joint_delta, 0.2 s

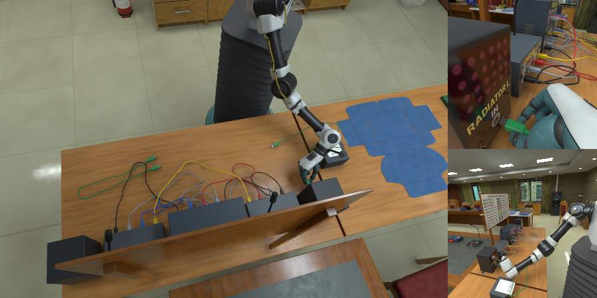R joints 28 20 43 -36 -80 147, 453 -584 54, 32 -47 -83, -74 -66 9, 4, tips 17 33 124, 16 59 125, 6 45 63, -10 43 55, -22 42 51. Torso joints 433. Base. Camera 186 -1182 1231, -11 44 -89, 92 39 8

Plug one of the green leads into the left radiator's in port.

R529500447484518505496t500514496i502487495m500500500r500500500l500500500 B500500500
